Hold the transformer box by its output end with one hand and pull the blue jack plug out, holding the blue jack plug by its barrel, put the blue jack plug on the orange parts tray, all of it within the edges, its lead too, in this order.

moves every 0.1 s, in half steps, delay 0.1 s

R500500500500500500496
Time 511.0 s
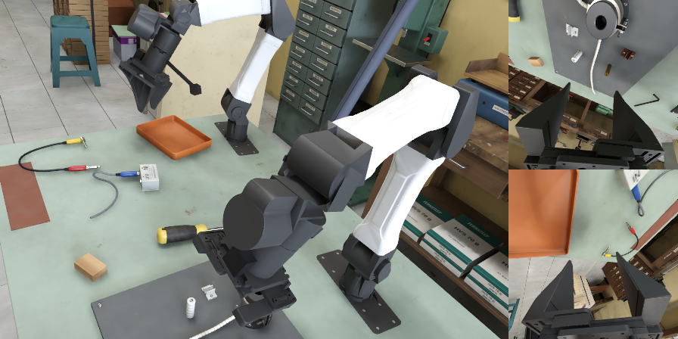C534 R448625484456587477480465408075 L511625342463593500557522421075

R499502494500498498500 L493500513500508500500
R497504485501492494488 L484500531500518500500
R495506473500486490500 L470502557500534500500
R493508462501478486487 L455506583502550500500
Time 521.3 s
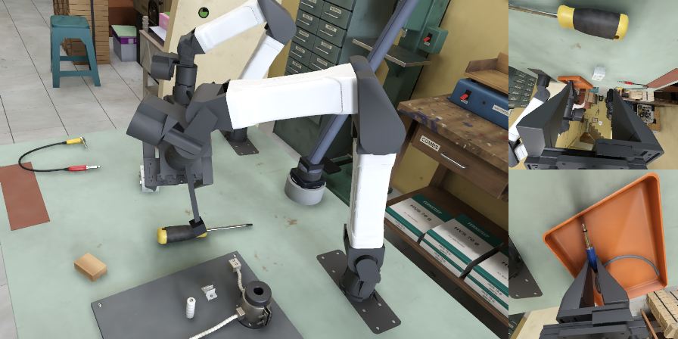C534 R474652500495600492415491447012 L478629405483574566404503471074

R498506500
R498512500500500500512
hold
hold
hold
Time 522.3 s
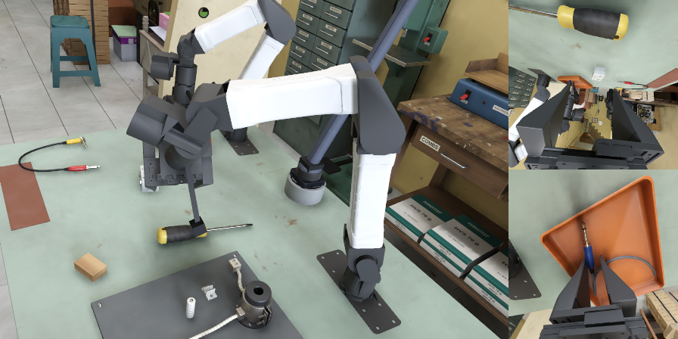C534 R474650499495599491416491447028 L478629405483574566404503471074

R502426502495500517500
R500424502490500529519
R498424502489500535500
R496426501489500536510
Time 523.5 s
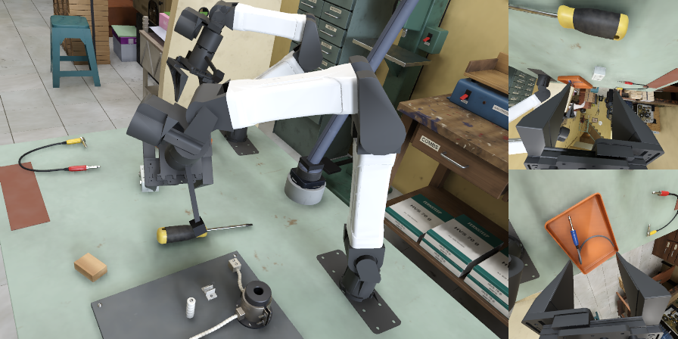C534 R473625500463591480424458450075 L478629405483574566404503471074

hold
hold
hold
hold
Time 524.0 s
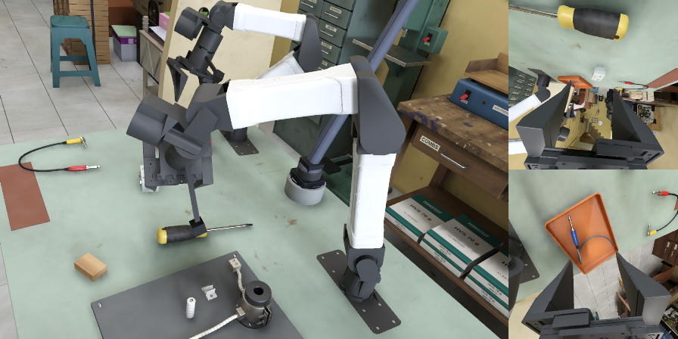C534 R473625500463591480424458450075 L478629405483574566404503471074

hold
hold
hold
hold
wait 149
done
